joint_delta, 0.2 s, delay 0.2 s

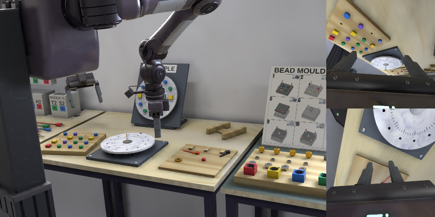R joints 93 15 -127 107 -54 -7 40, 369 -54 101, 0 0 -100, 67 74 0, 36. L joints 93 78 -123 90 -62 34 -3, 369 379 145, -14 -53 -84, 97 -26 0, 110. Torso joints 886. Base. Camera -530 -1083 571, 65 71 -27, 73 -68 -7

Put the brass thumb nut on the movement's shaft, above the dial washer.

R437631503487507449054500 L480499518495498499495500 T502 B500500500
